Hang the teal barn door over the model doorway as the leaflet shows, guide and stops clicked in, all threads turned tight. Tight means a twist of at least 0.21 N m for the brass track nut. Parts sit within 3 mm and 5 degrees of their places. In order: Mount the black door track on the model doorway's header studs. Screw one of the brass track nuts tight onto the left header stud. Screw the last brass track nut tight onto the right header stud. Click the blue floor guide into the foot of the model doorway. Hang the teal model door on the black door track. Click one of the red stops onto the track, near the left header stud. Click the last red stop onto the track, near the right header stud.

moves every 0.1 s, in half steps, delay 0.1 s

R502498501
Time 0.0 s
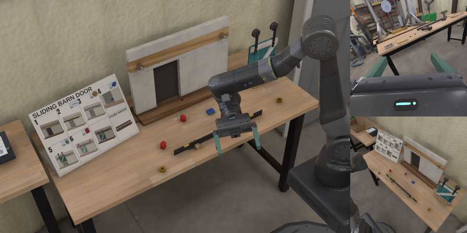C543 R540752478508511401402518494110e599677520

B502502500
B507509499
B515518497
R496502501 B522526496
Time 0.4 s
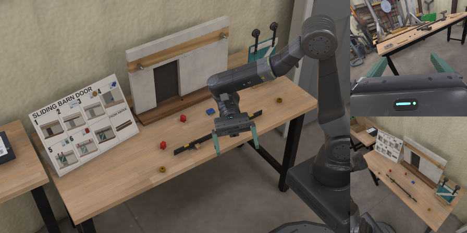C543 R537751479508511401402518495110e597677521

B528533495
B533539494
B538544493
B540547493
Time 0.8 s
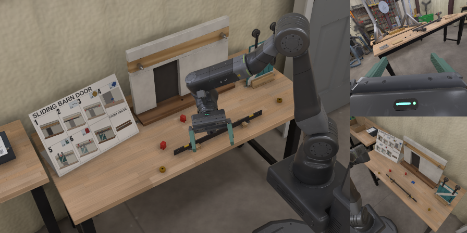C543 R516752484506511401402518496110e579677525

B541549493
B541548493
B540546493
B537543493
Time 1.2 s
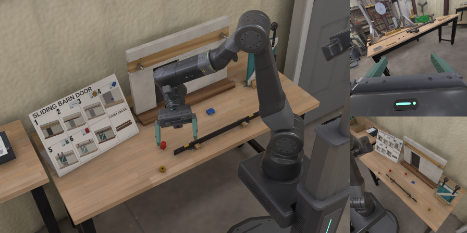C543 R488752493504511401402518498110e552677531

B533539494
B528533495
B522526496
B515518497
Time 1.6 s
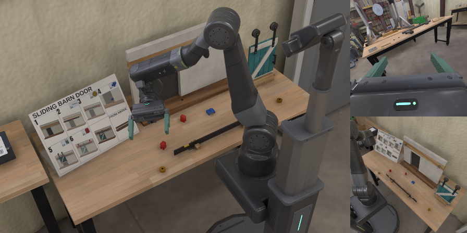C543 R466752500502511401402518500110e530677537

B508509499
hold
hold
hold
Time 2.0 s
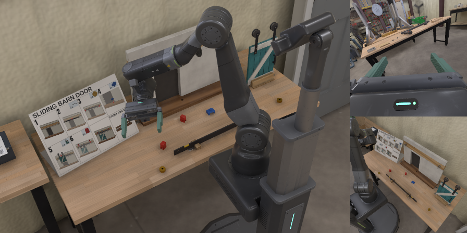C543 R462752501502511401402518500110e524677539

hold
hold
hold
hold
R501510529503516495460
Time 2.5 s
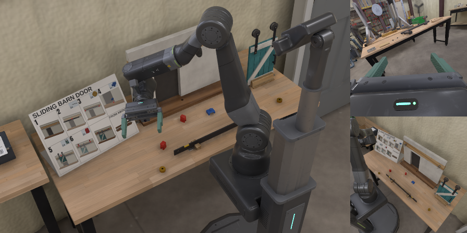C543 R462752501502511401402518500110e523677539

R502522562508532490460
R505530590511546487460
R504536604513554486500
R508540611514558484460
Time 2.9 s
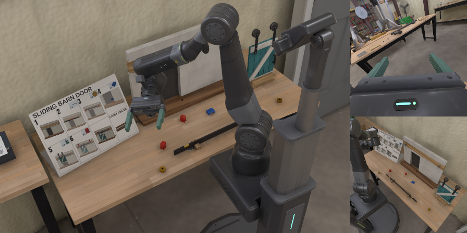C543 R462756513481517403406524523093e529675542

R511542615514560484463
R520540617514558484500
R528538617514558484500
R536538615512556484500
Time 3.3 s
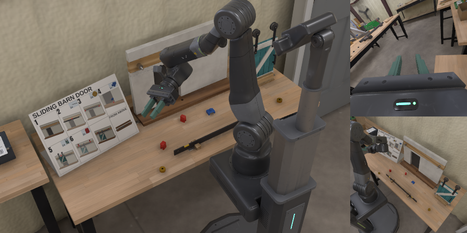C543 R464765538444530423429530563035e540673545

R542538613512556484500
R550538611512556482500
R557536607510556483500
R564534603510554483500
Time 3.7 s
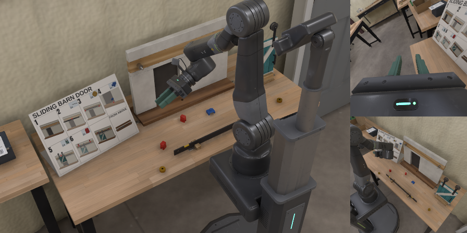C543 R474774564422544455466530589035e549672543

R570534602510554483500
R577534598510552483500
R584532592510552483500
R591530586510552483500
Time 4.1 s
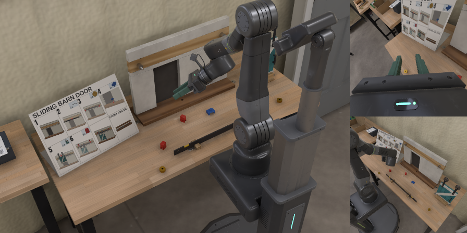C543 R489781586417556492507525596035e555671540

R596530583508552481500
R600530575506550482500
R605528570506550482500
R611526562506550482500
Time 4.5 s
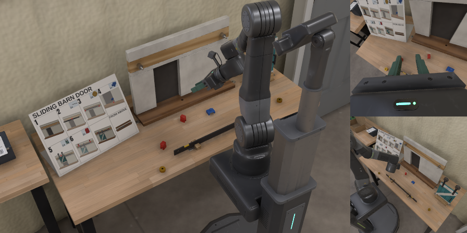C543 R511788604429565525546517587035e558671538

R614526555506548482500
R610524548504544483500
R601520540502540483500
R580514529503532487500
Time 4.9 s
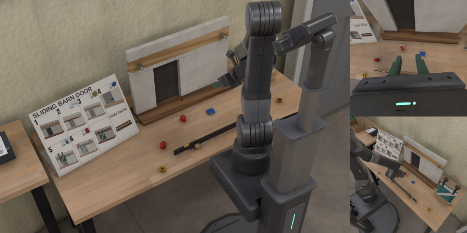C543 R535794617451572549575507565035e560671539

R555510519502522491500
R528506511500510494500
hold
hold
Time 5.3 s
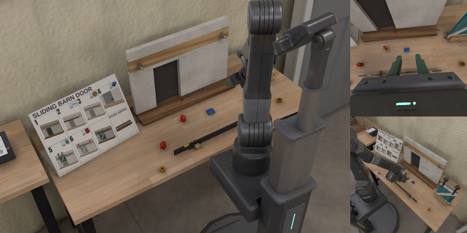C543 R548796621465574557586500552035e560671541

hold
R494516493497488490500
R488534487493474481500
R483548482489462474500
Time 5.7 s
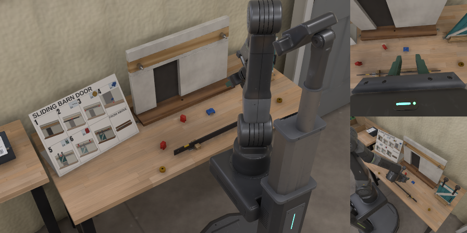C543 R548798621466576555584498555035e560671542

R482556478490452468500
R482560478489448466500
R481560476489446466500
R481560476490446468500
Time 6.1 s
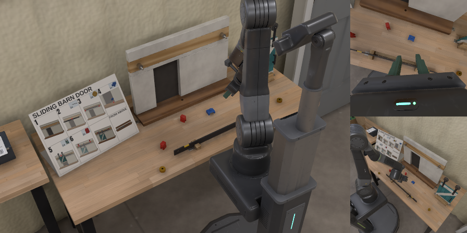C543 R544810616469587537558487580035e557673555

R484558477490444470500
R486556477491444471500
R486556477491444471500
R486556477491442473500
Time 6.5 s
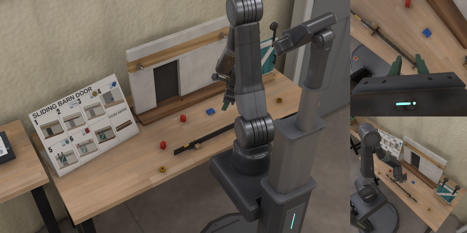C543 R540823611479596518515485598035e547679569

R486556477490442476500
R486552479490446478500
R487546483493450481500
R490536486495460487500
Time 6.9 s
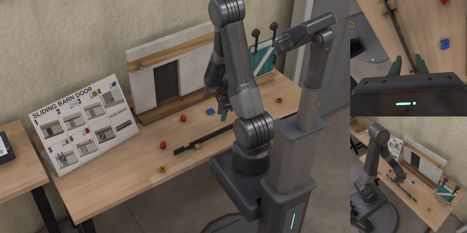C543 R537835607493600504469494595035e534687582

R495524489496474493500
R498512494497488497500
hold
hold
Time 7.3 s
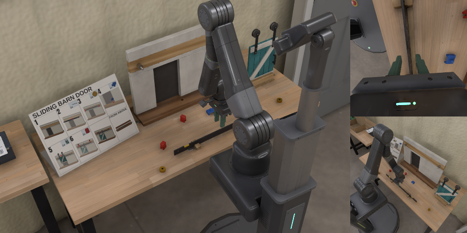C543 R535841605500600500449500586035e527692586

hold
hold
hold
R501498498
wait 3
R503518497502498499500
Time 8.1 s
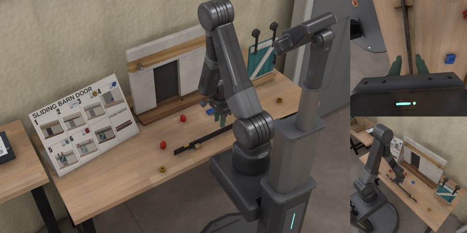C543 R536841605500600500449500586035e527692586

R503538497
R503544497
R502538499
R501532498
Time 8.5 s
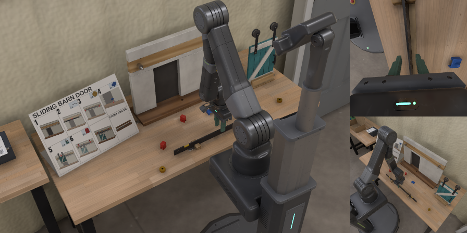C543 R536849604500600500449500586035e524698593

R501526498
R501514498
hold
hold
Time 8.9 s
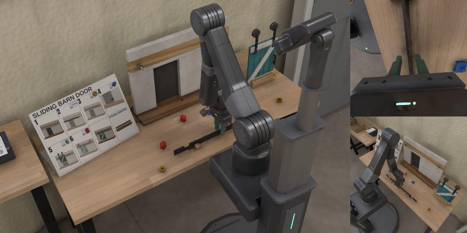C543 R536854604500600500449500586035e521704598

R499500498500500500465
hold
hold
R502498499
hold
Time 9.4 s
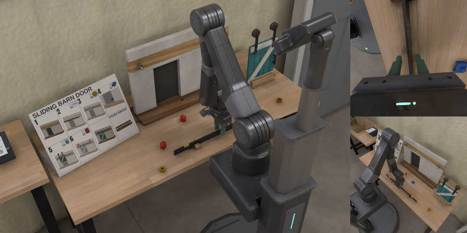C543 R536854604500600500449500586027e521704598

hold
hold
hold
R500472500
R499442502
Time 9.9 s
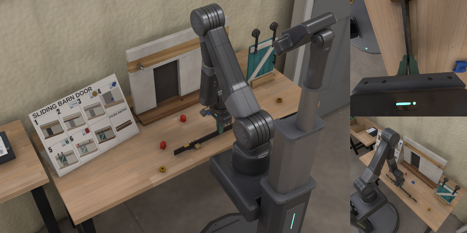C543 R536854604500600500449500586005e521704598

R491428513502500501500
R481422532505500503500
R468416554505498503500
R459412566507498502500
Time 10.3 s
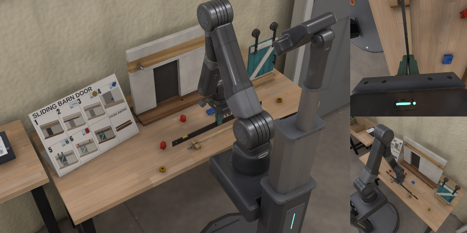C543 R534840608499600502449498586005e528691585

R457412571507500502500
R457410571505500503500
R457410571
R458412571502500501500
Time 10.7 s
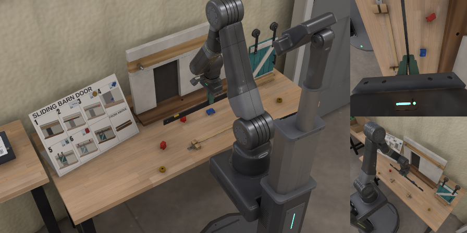C543 R524821624497600505448494585005e535683573

R458412571
R458410571
R456410569
R456414569500500500500
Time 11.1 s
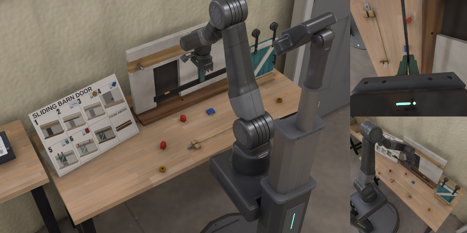C543 R515801640497600506448493585005e536681570

R457428571498500499500
R458446571493500498500
R466470559493500496500
R476486541495500495500
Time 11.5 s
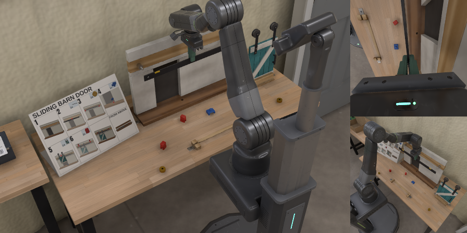C543 R505786656498600503448497585005e533685576

R487492520
hold
R501496498
hold
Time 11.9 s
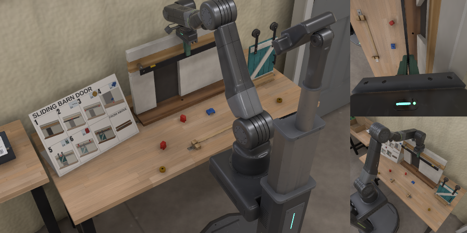C543 R501785662501600500448500585005e529688581

R500496500
R501494504500502500500
R502494506
R498496507
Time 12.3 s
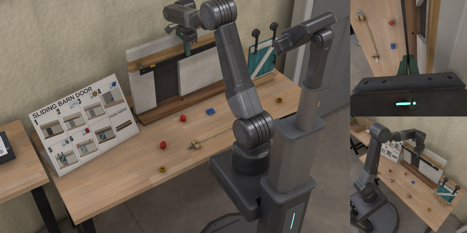C543 R501785662501600500449500586005e529689582

R496496507
R496494507
R496494507
R496496507
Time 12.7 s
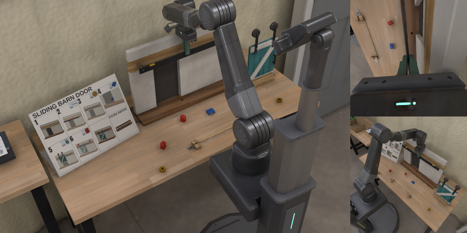C543 R501785664501600500449500586005e529690583

R496496507
R496494507
R498494507
R497496505
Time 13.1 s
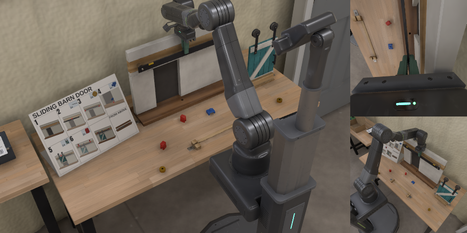C543 R499785666501600500449500586005e528691585

R496496507
R496494507
R496494507
hold
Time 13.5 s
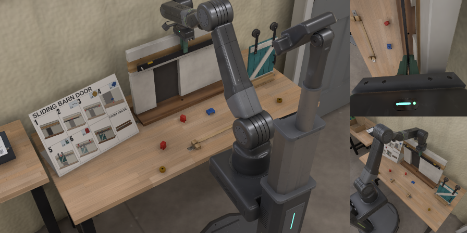C543 R498785668501600500449500586005e527692586

R500496500500500500500
hold
R502496499502500501500
hold
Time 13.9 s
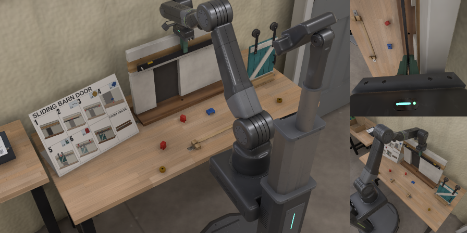C543 R498785668501600499449501586005e526693587

hold
hold
R500494500500500500510
R500498500501502502508
hold
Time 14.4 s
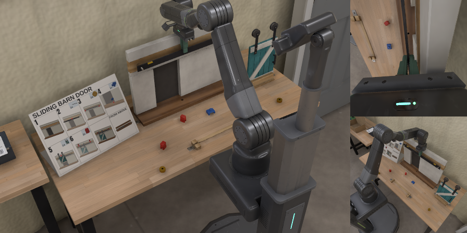C543 R498785668501600500449501586005e527693586

hold
hold
R501500498500500500500
hold
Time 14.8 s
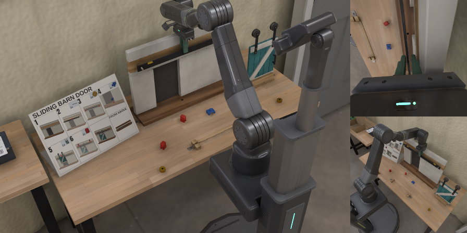C543 R498785668500600500449500586013e527692586

hold
R503472495
R506448490
R515456469500496500500
R519480447500488500531
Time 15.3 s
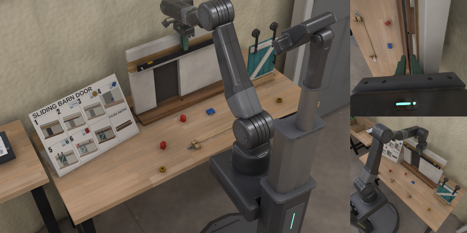C543 R499779667500600500449500586013e528691584

R508506434498470501500
R492528430498452499500
R483544428498442499500
R480548425498436501500
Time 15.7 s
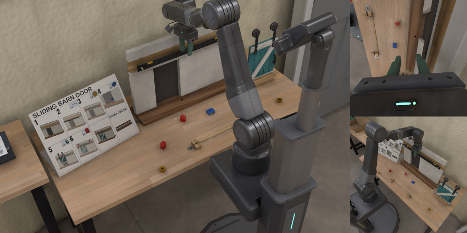C543 R500780654500600500431501573044e531685575

R480546423500434500500
R480544425500434500500
R479544427498434501500
R479546427498434501500
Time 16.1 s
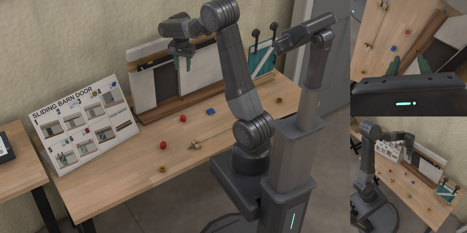C543 R495791638501600499405501530044e529682568

R481546426498436501500
R481544428498436501500
R481544428499434502500
R481544428499434502500
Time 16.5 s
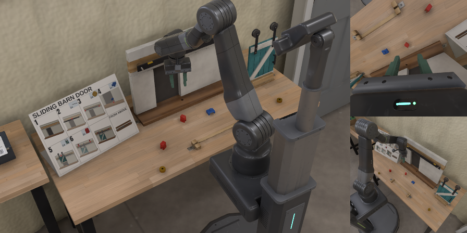C543 R490801622502600499402501480044e526681563

R482542430498434501500
R482542432498434501500
R482542432498436501500
R482542432498436501500
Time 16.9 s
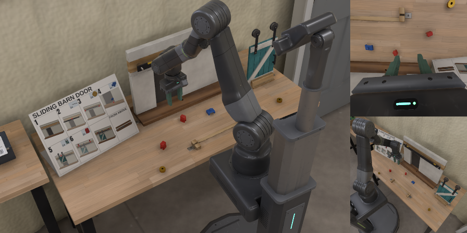C543 R486811606502600498425500434044e521682559

R480540433499434502500
R481540435499434502500
R483542434500434500500
R483542434500434500500
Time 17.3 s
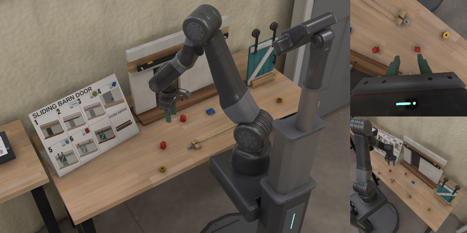C543 R481821591502600498467499406044e513684555

R483540436499436502500
R483540436499436502500
R483540436499434502500
R483540436499434502500
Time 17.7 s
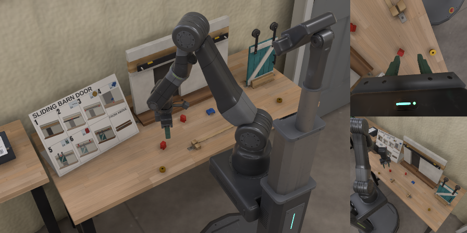C543 R477831577502600499517499401044e504688550

R483540436499436502500
R484538438499436502500
R485536442501438502500
R486534446501444502500
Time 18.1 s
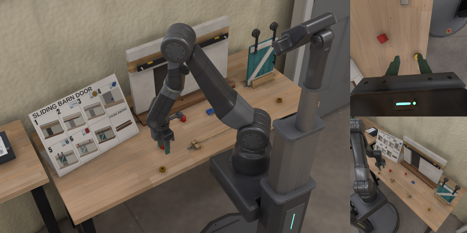C543 R473840563501600500563499422044e494694542

R489526457501456502500
R493516473501470502500
R498508486499486502500
hold
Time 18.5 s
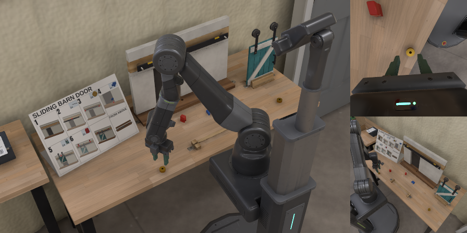C543 R470846553500600501586500449044e488698535

hold
hold
hold
R501498502
hold
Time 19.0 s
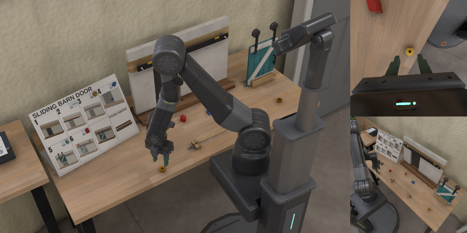C543 R470846553500600500586500450044e487698535

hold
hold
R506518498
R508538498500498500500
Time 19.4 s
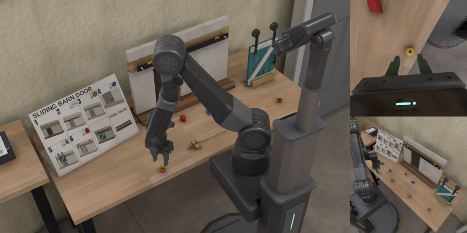C543 R470847553499600500586501450044e487698535

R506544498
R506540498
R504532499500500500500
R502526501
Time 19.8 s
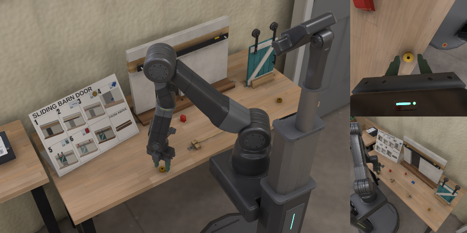C543 R471856552500600500587500450044e480706536

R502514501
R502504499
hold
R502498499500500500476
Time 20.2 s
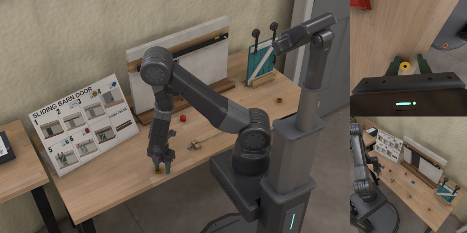C543 R471859553500600500587500450044e477709536

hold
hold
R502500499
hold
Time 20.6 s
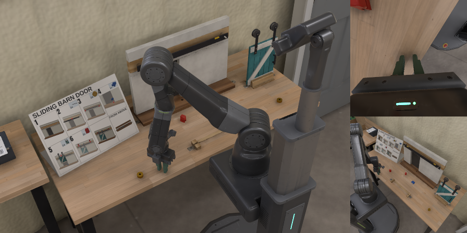C543 R471859553500600500587500450020e477709536

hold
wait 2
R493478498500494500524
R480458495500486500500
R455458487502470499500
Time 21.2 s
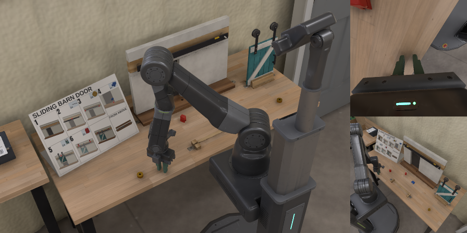C543 R470857552500600500588500452020e478708535

R433468480502456499500
R424472476500450500500
R429474479498454501500
R445480485498464501500
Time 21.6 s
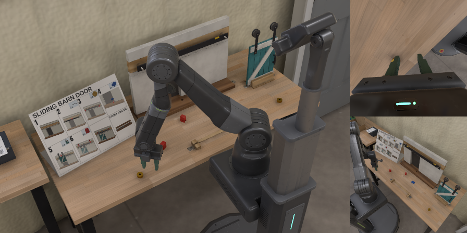C543 R457849548500600501598500480044e482703531

R462486489500476500500
R481494492500488500500
hold
hold
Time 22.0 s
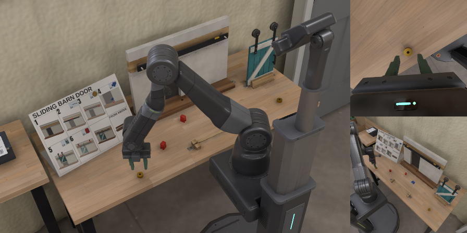C543 R448846546501600500600499500044e482703529

R504498501
R502502501
R501518502
R501536502
